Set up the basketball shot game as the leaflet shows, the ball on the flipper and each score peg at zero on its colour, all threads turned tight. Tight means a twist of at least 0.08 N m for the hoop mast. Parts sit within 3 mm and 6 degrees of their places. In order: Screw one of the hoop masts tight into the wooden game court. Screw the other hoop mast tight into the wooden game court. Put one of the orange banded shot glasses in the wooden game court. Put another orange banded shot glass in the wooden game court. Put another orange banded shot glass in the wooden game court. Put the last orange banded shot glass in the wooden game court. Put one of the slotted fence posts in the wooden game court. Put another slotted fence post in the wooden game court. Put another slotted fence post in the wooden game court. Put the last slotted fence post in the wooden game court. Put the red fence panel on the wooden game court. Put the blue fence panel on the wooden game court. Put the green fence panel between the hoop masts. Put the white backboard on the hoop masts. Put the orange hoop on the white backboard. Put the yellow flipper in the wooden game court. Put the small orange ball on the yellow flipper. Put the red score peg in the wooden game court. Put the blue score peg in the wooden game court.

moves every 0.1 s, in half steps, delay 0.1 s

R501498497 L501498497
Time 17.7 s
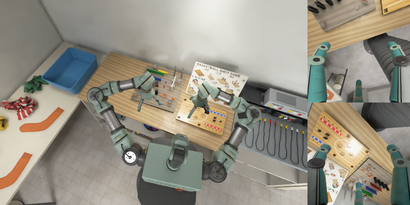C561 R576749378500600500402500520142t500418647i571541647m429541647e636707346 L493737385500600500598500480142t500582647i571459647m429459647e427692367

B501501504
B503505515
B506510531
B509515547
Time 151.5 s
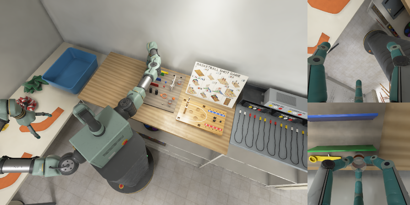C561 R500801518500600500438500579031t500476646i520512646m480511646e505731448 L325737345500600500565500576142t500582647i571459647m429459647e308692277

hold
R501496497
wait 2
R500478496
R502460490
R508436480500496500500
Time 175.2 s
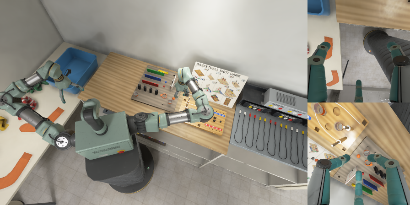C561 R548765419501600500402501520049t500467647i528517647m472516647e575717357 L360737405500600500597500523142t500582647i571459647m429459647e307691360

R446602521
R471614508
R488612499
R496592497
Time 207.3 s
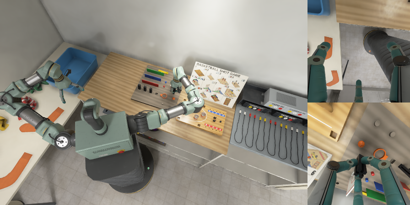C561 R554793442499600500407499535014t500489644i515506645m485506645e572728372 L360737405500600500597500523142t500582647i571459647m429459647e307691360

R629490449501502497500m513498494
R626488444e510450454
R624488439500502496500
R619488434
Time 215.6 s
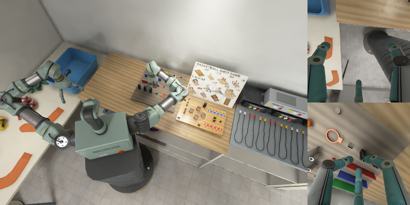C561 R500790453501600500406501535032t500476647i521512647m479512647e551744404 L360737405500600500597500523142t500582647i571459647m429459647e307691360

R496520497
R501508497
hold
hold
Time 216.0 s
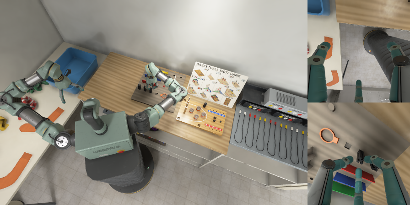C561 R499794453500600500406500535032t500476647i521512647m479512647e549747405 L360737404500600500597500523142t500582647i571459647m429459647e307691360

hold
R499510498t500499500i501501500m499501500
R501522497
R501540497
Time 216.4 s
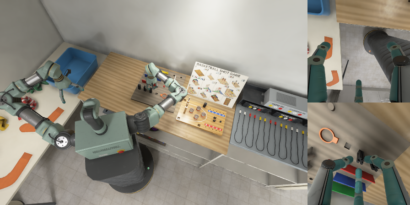C561 R499795453500600500406500535033t500475647i522512647m479512647e549748405 L360737404500600500597500523142t500582647i571459647m429459647e307691360

R501550497t500499500
R498552496
R498544496
R498526496
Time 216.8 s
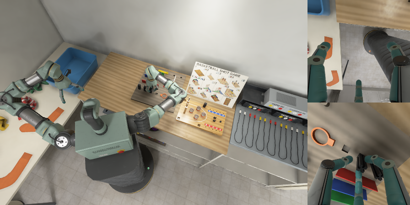C561 R499803453500600500406500535035t500475647i522513647m478513647e549751404 L360737404500600500597500523142t500582647i571459647m429459647e307691360

R499512498
hold
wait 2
Rt500505500i496498500m504498500
Rt500512500i490494500m511494500
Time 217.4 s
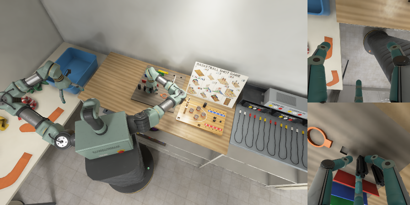C561 R499806453500600500406500535035t500474647i522513647m478513647e549753403 L360737404500600500597500523142t500582647i571459647m429459647e307691360

Rt500512500i490494500
Rt500504499i497498499m503498499
Rt500502498i495498497m505497497
Rt500504497i490496494m510495494
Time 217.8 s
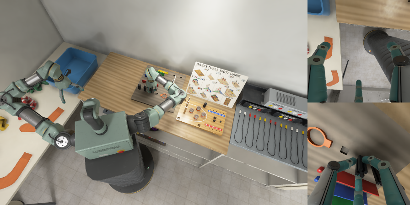C561 R499806453500600500406500535018t500486647i517508648m484508648e549753403 L360737404500600500597500523142t500582647i571459647m429459647e307691360

Rt500508495i486493492m514493492
Rt500507497
Rt500504498i487495494
Ri487496494
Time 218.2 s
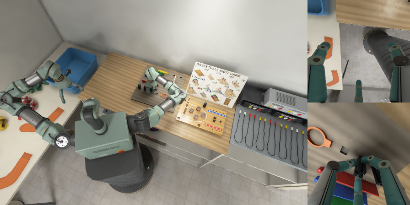C561 R499806453500600500406500535014t500489644i516506645m485506646e549753403 L360737405500600500597500523142t500582647i571459647m429459647e307691360

R501494497
R501488497
R499478498
R498470496
R498468496
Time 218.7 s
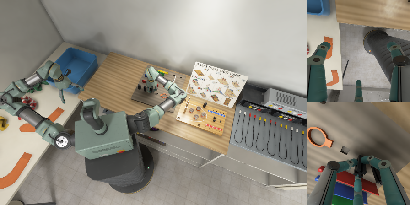C561 R499804453500600500406500535014t500489644i516506645m485506645e549752403 L360737404500600500597500523142t500582647i571459647m429459647e307691360

R499476498i487497494m513496494
R501486497
hold
hold
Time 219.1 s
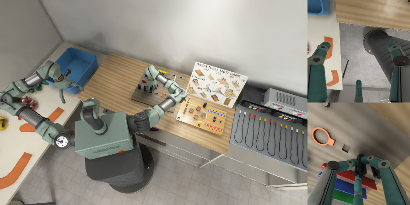C561 R499801452500600500406500535014t500489644i516506645m485506646e549750404 L360737404500600500597500523142t500582647i571459647m429459647e307691360

Ri486497494
R499494498
R503480496
R509464495
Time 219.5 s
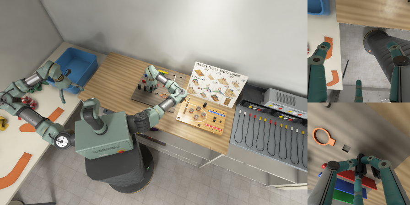C561 R499801452500600500406500535014t500489644i516506645m485506646e549750404 L360737404500600500597500523142t500582647i571459647m429459647e307691360

R522460491500490500500
R534466487500480500500
R550480483500468500500
R561488480503460501500
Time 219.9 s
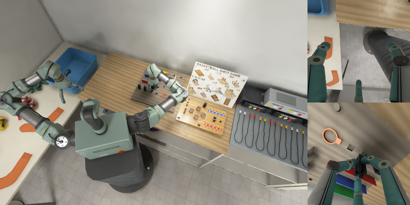C561 R504795451500600500403500526014t500489644i516506645m485506646e553746401 L360737404500600500597500523142t500582647i571459647m429459647e307691360

R571496477502454499500
R575496475502452499500m514497494
R578496476502452499500
R577496474500454500500
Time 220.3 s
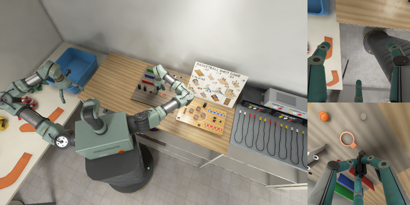C561 R516794448500600501400500499014t500489644i516506645m485506646e561741392 L360737404500600500597500523142t500582647i571459647m429459647e307691360

R578498476500454500500
R578496476502454499500
R579498475502452499500i486497494
R578496473502452499500
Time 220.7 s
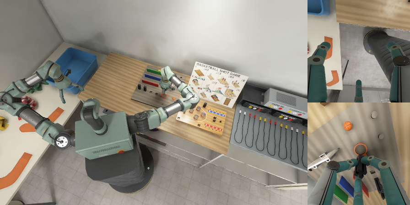C561 R528794445500600502403500476014t500489644i516506645m485506646e566737385 L360737404500600500597500523142t500582647i571459647m429459647e307691360

R578496473501452497500
R578496473501454497500
R577496474501454497500
R577496474501452497500
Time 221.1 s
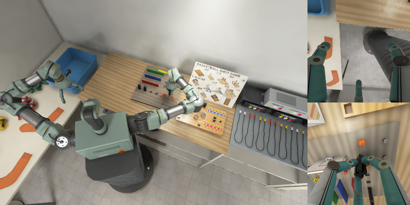C561 R544794440500600502415501447014t500489644i516507645m485506646e571730374 L360737404500600500597500523142t500582647i571459647m429459647e307691360

R577496474501452497500
R577496474502452499500m514497493
R577496474502454499500
R578496473502452499500
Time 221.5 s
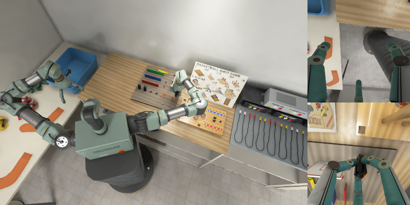C561 R555794437500600503431502428014t500489644i516507645m485506646e573725369 L360737404500600500597500523142t500582647i571459647m429459647e307691360

R579496475501452497500i485498494
R575498475501454497500
R563506479501460497500
R550516483501470497500t500502499
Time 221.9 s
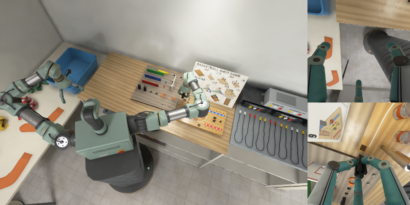C561 R570795433500600503456503410014t500489644i515507646m485506646e575720362 L360737404500600500597500523142t500582647i571459647m429459647e307691360

R529526490501480497500i486497493
R512530494
R503522496
R498512496m515497493
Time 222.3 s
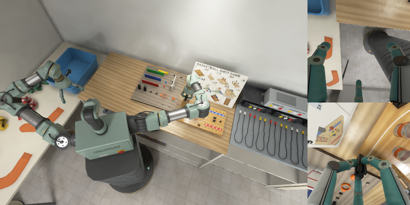C561 R574799432501600504464504407014t500489644i515507645m485506646e575720362 L360737404500600500597500523142t500582647i571459647m429459647e307691360

R498504496
hold
hold
hold
R494498496
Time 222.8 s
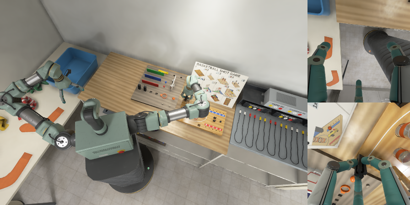C561 R574801432501600504464504407014t500489644i515507645m485506646e575720362 L360737404500600500597500523142t500582647i571459647m429459647e307691360

R491498496498500501500
R490502494
R493504495
R495508496
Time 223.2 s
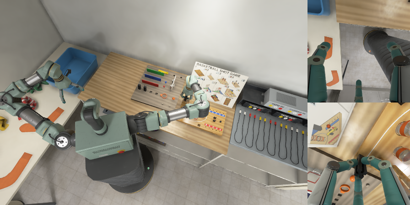C561 R573801432501600503464503407014t500489644i515507645m485506646e575720363 L360737405500600500597500523142t500582647i571459647m429459647e307691360

R496510497
hold
R498504496m515498493
hold
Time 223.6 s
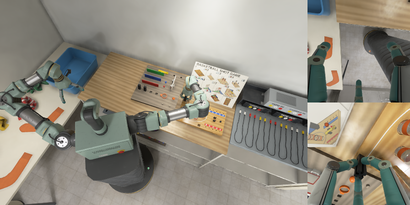C561 R572802432501600503464503407013t500489643i515507645m485506646e575721363 L360737404500600500597500523142t500582647i571459647m429459647e307691360

hold
hold
R501496497
R501492497
R501492497501500502500
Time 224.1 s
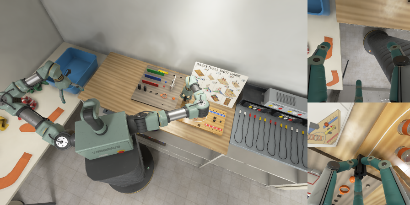C561 R572802432501600503464503407013t500489643i515507645m484507645e575721363 L360737404500600500597500523142t500582647i571459647m429459647e307691360

hold
R498494496502500504500m516497493
R498494496502498504500
hold
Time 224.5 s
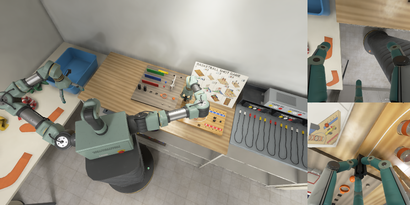C561 R573802432499600503464503407013t500489644i515507645m485507646e575721363 L360737405500600500597500523142t500582647i571459647m429459647e307691360

R499496498502498504500
R499500498
R499502498
R496506497
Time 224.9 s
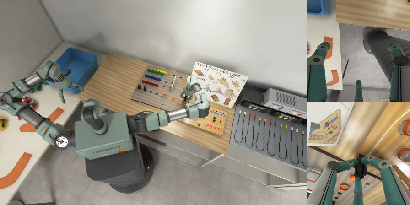C561 R573802432497600504465503407013t500489644i515507645m485507646e575720362 L360737404500600500597500523142t500582647i571459647m429459647e307691360

R496506497t500501500
hold
R498500496
Rt500502499
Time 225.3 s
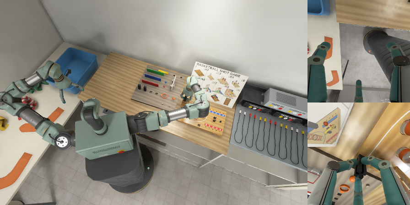C561 R572803432497600504465503407014t500489644i515507645m485507646e575721363 L360737405500600500597500523142t500582647i571459647m429459647e307691360

hold
hold
R499504498
R499510498
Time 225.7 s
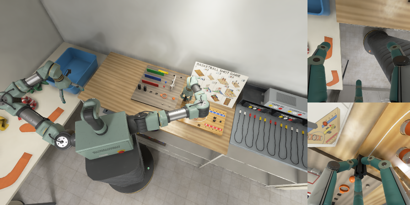C561 R572803432497600504465503407014t500489644i515507645m485507646e575721363 L360737404500600500597500523142t500582647i571459647m429459647e307691360

R498514496
R498514496
hold
hold
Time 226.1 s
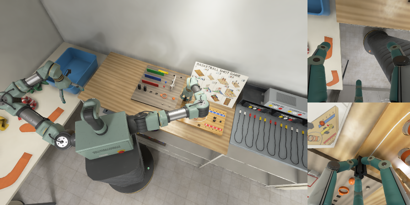C561 R572806432497600504465503407014t500489644i515507645m485507646e575721363 L360737405500600500597500523142t500582647i571459647m429459647e307691360

Ri486497495m516498493
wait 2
Rt500501500i493499497m508499497
Rt500500499i500500499m500499500
Rt500498500i501501500m499501500
Rt500497500i502502500m498502500
Rt500496501i503502500m497502500
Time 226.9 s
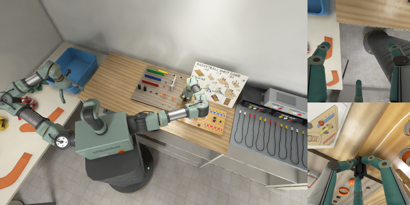C561 R572806432497600504465503407016t500488644i516507645m483507646e575722363 L360737404500600500597500523142t500582647i571459647m429459647e307691360

Rt500492501i506504500m495504500
Rt500491502i506504501m495505501
Rt500492502i503503502m497504501
Rt500495501i501502501
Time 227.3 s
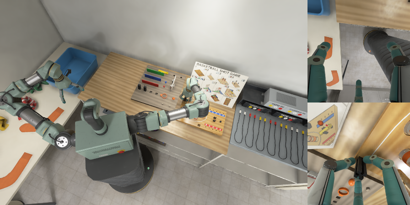C561 R572807432497600504465503407028t500481645i521510645m479510646e575722364 L360737405500600500597500523142t500582647i571459647m429459647e307691360

Rt500497501m500501500
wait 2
Rt500499500
hold
R499486498
R499470498
